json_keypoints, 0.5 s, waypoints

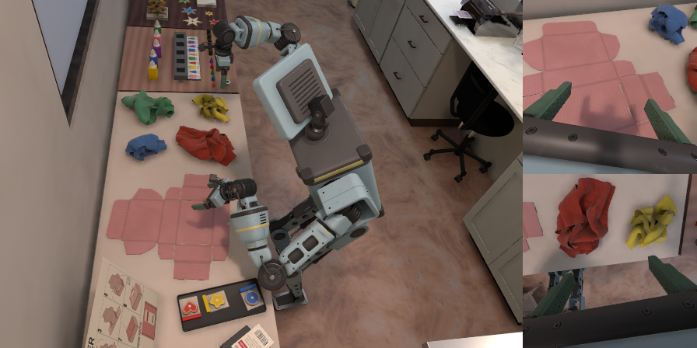R 376 -466 325, 0 0 -100, 0 -100 0, 110. L 513 22 144, 60 -44 -67, -60 -80 -1, 110. Base. Camera 673 952 1382, -25 -61 -75, -97 23 13
{"right": {"points": [375.7, -465.4, 444.7, 375.8, -400.5, 324.7, 375.8, -530.5, 324.8]}, "left": {"points": [441.2, 74.9, 224.8, 473.8, -29.5, 143.3, 551.9, 74.4, 145.0]}, "base": [0.0, 0.0, 0.000]}

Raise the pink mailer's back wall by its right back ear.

{"right": {"points": [375.6, -470.1, 440.5, 378.3, -402.5, 321.9, 375.0, -532.5, 319.1]}, "left": {"points": [435.7, 81.7, 135.3, 462.9, -17.3, 45.4, 538.7, 88.3, 46.1]}, "base": [0.0, 0.1, 0.000]}
